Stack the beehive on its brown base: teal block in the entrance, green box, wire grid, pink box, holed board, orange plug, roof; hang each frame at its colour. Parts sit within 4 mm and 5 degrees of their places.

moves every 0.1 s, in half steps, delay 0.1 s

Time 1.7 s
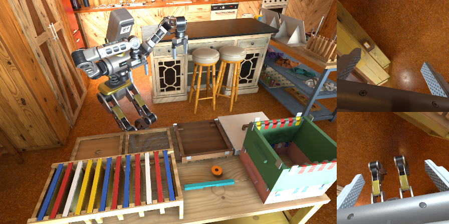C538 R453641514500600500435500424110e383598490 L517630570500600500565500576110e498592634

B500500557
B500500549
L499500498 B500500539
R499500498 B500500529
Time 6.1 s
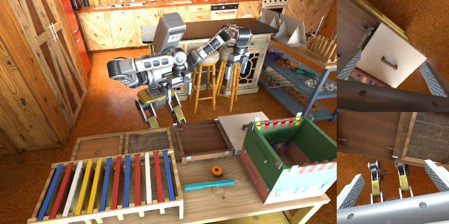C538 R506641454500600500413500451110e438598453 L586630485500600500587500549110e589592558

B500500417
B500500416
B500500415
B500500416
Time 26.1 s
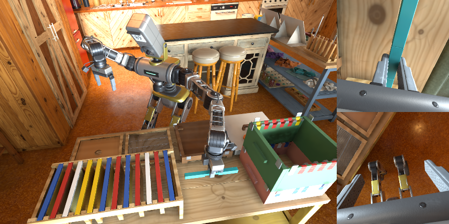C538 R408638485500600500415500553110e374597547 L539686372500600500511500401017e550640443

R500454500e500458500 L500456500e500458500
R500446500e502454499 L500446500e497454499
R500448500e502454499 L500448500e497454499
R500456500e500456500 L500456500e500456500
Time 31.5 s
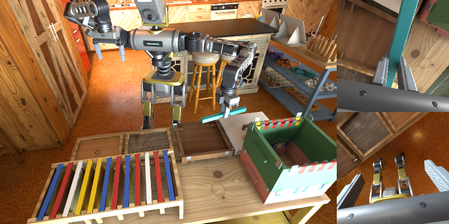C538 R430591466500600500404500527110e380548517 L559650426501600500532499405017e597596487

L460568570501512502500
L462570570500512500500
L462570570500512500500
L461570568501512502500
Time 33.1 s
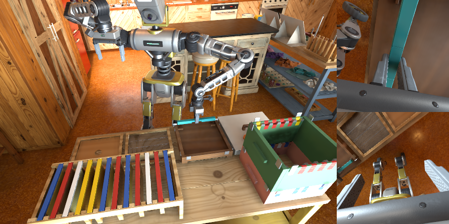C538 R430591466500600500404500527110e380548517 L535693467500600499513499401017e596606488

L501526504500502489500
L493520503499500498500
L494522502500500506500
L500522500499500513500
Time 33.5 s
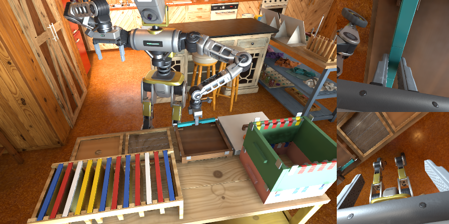C538 R430591466500600500404500527110e380548517 L535699468505600500513499401017e593609485

L504514492
L505506490
L504508492
L500512500500500500515
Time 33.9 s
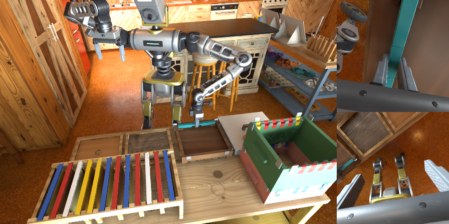C538 R430591466500600500404500527110e380548517 L536701466500600499513499401017e594609486

L501508502
hold
hold
L500496500
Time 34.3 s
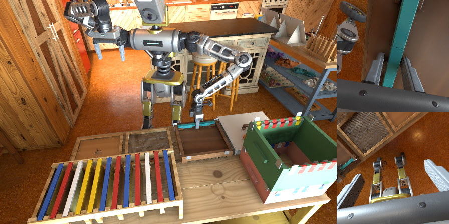C538 R430591466500600500404500527110e380548517 L536703467500600500513500401032e594610486

L500480500
L501458497500500500512
L510430492
L520412486
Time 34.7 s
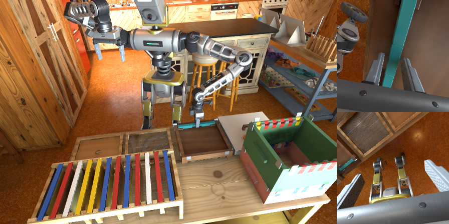C538 R430591466500600500404500527110e380548517 L536698467500600499513499401036e595608487

L537412473
L554420461
L565428452
L571434450
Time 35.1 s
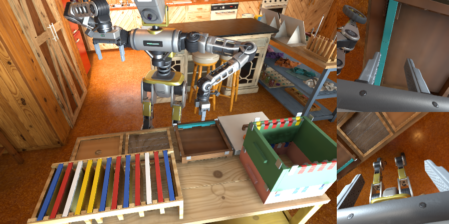C538 R430591466500600500404500527110e380548517 L544680461500600499513499401044e601598496

L572438448
L574442447
L573444445
L576444446499500498500
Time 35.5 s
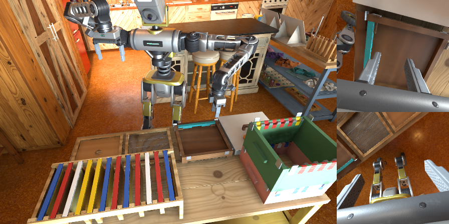C538 R430591466500600500404500527110e380548517 L562665449500600500513500401044e605593505

L576444446
L576446446
L576448446501500497500
L579448447
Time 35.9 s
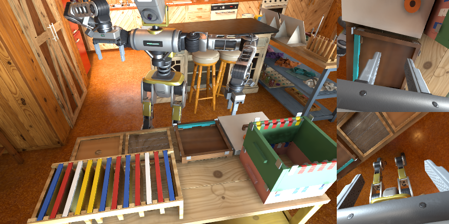C538 R430591466500600500404500527110e380548517 L577654439500600500513500401044e605592505

L579448449
L581452448
L585460447
L589472446
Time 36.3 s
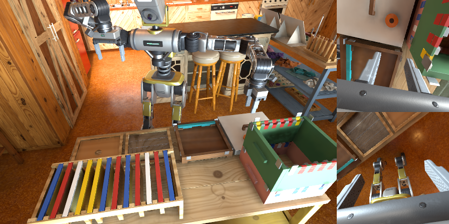C538 R430591466500600500404500527110e380548517 L594642428501600500513500401044e603593499

Re502500499 L589486446e469498441
L583498448499500496500
L568504458
L547510472
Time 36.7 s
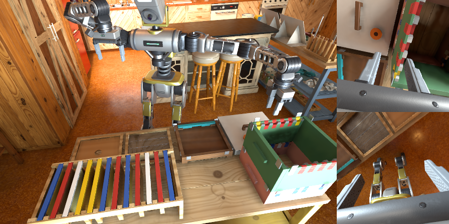C538 R430591466500600500404500527110e380548517 L613638416500600500513500401044e596593486

L526508484
hold
hold
L502500499
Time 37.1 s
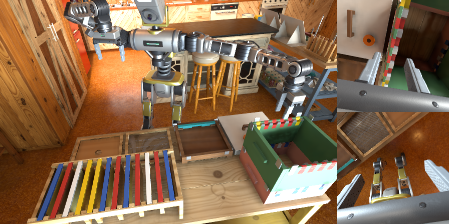C538 R430591466500600500404500527110e380548517 L619640413501600500512500401044e592593479

hold
hold
L500516500
L500536500
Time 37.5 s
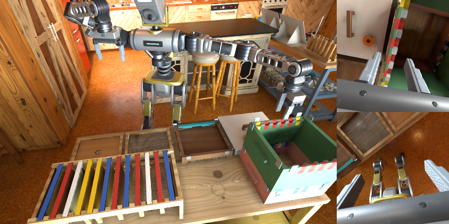C538 R430591466500600500404500527110e380548517 L619640413502600499513499401044e592593479

L500554500
L500564500
L500568500
L499568498
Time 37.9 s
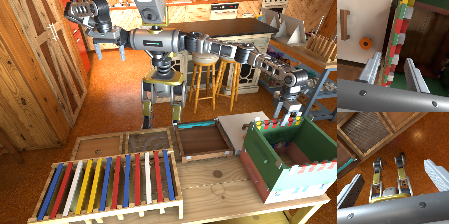C538 R430591466500600500404500527110e380548517 L619652413502600500513500401044e592597480

L499560498501500502500
L500550500
L500540500
L500532500
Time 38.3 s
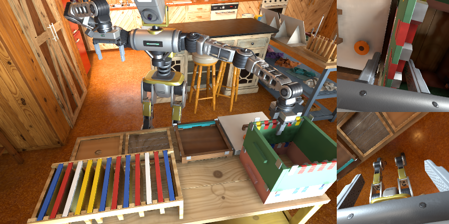C538 R430591466500600500404500527110e380548517 L619665412501600500513500401044e590602478

L500518500
hold
hold
L500498500500500500460
L500500500500500500460
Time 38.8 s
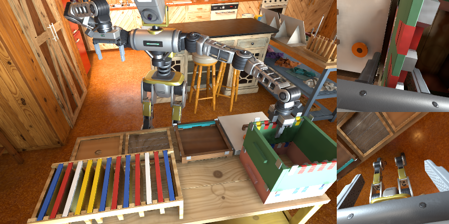C538 R430591466500600500404500527110e380548517 L619668412501600500513500401044e590603478

L500500500500500500460
hold
hold
L499496498497500499500
L501490497493500498500
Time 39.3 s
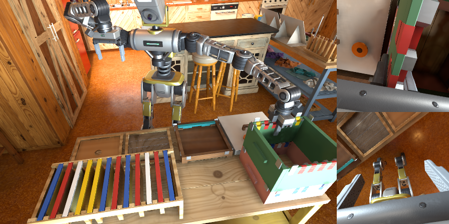C538 R430591466500600500404500527110e380548517 L619668412501600500513500401017e590603478

L501478497
L500464496
L500452494
L502454493
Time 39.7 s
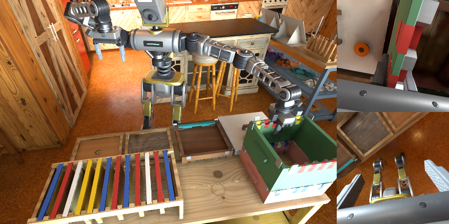C538 R431591466500600500404500527110e380548517 L619666413502600502513501401017e591602479

L504462494
hold
hold
L500492496
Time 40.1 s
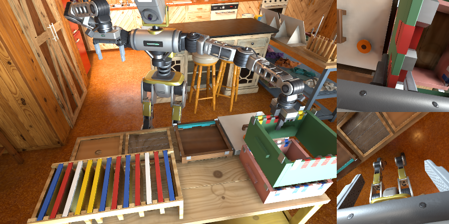C538 R431591466500600500404500527110e380548517 L619660413501600501513501401017e591600479

L500490496487500499500
hold
L502490495487500499500
hold
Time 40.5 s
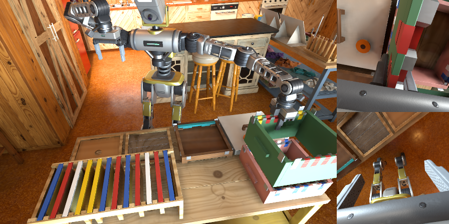C538 R431591466500600500404500527110e380548517 L619660413502600499513499401017e593600481

L502492495489500498500
hold
hold
hold
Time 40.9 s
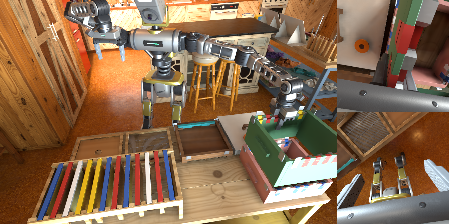C538 R431591466500600500404500527110e380548517 L619660413502600498513497401017e593600482

hold
L502490493
L502488493489500498500
L502488493
hold
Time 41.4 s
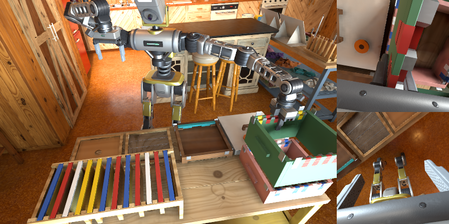C538 R431591466500600500404500527110e380548517 L619659412502600497513497401017e593600482

hold
hold
L485482499
L465470502
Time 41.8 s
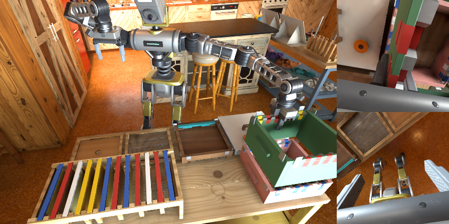C538 R431591466500600500404500527110e380548517 L619659412502600497513497401017e593600482

L438458510
L418454515492502501500
L406456518e514482520
Re500500500 L402460517e507486512
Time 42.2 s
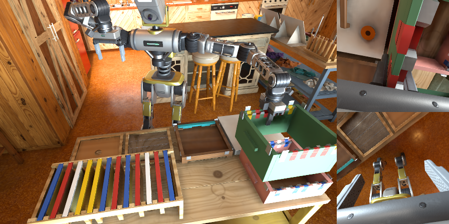C538 R431591466500600500404500527110e380547517 L602651415502600497513497401017e598597489

L400468518e507490506
Re504506500 L397476521492500501500e503496501
L396484519e497494493
L396494519e495498487
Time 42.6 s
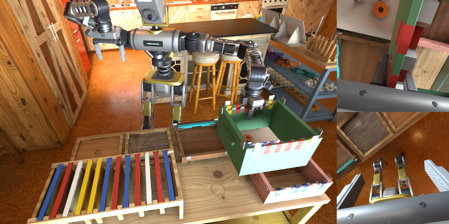C538 R431591466500600500404500527110e380548517 L583648419503600498513498401017e599596490

L396504519492502501500e491500482
L397510521e485506476
L401514526e485506478
L406518533e483508478
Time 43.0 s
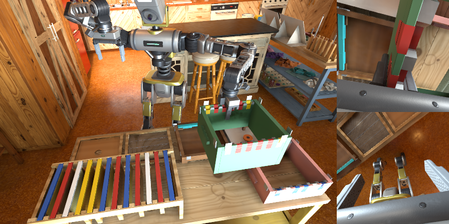C538 R431591466500600500404500527110e380548517 L560651424502600499513498401017e597597487

L412518544e485508482
L421518557492502501500e489504489
L442516575e503500509
L465516590494500500500e514498525
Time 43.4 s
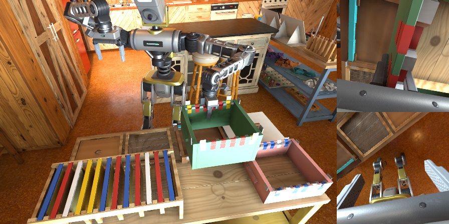C538 R430591466500600500404500527110e380548517 L542657434502600498513498401017e594599483

L482522596e519494534
L491532595
L492540588
L493544579
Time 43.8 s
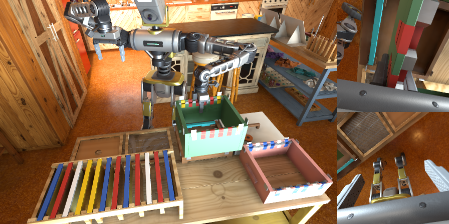C538 R430591466500600500404500527110e380548517 L537664455501600498513498401017e598599490

L494536560
L497524537
L499508515
hold
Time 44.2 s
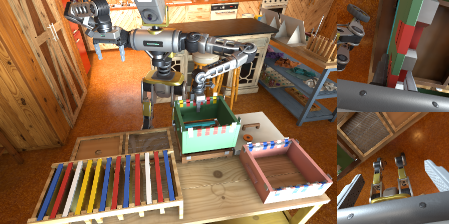C538 R430591466500600500404500527110e380548517 L536672467502600499513499401017e600600493

hold
L499510498491500499500
L499526498
L499526498494502500500
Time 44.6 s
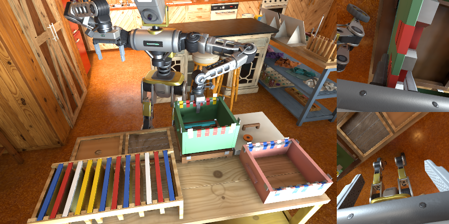C538 R430591466500600500404500527110e380548517 L535676467501600500513500401017e599601492

L500514496
L499508498
L499512498499498498519
L501508497
